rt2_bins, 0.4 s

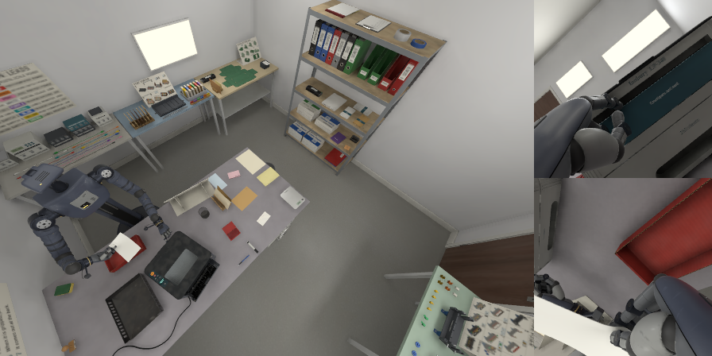R 479 -148 252, 17 98 0, 0 0 -100, 0, tips 14 38 125, 21 49 125, 3 49 126, -13 47 122, -28 49 110. L 690 83 100, 71 -20 -68, -65 19 -73, 0, tips 32 -78 94, 29 -115 119, 5 -40 64, -10 -37 59, -22 -37 55. Base. Camera 1481 178 1700, -20 46 -86, 87 49 6

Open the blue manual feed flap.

0 128 128 128 128 128 128 255 128 128 128 128 128 128 128 128 128 128 128 128 128 128 128 112 129 122 128 128 128 255 128 128 128 128 128 128 128 128 128 128 128 128 128 128 128 128 128 128
